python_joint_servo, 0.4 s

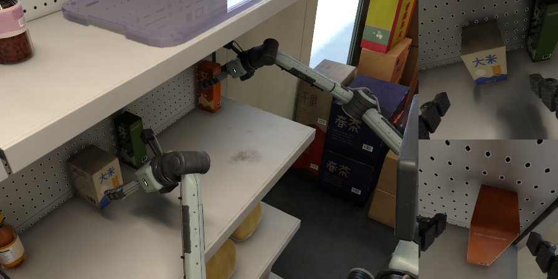R joints 101 33 -65 69 -121 74 30, 817 -214 121, 82 5 -57, 7 -100 0, 116. L joints 84 44 -37 97 -128 97 31, 691 293 116, 80 0 -59, 0 -100 0, 116. Torso joints 238. Camera 101 743 766, 49 -64 -60, -80 -59 -2
right.servo_j([1.758, 0.573, -1.137, 1.211, -2.112, 1.285, 0.519])
right.gripper.move(0.116)
left.servo_j([1.465, 0.773, -0.644, 1.687, -2.233, 1.688, 0.535])
left.gripper.move(0.116)
torso.move(0.238)

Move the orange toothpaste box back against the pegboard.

right.servo_j([1.745, 0.558, -1.143, 1.180, -2.124, 1.255, 0.510])
right.gripper.move(0.115)
left.servo_j([1.477, 0.793, -0.627, 1.727, -2.201, 1.734, 0.552])
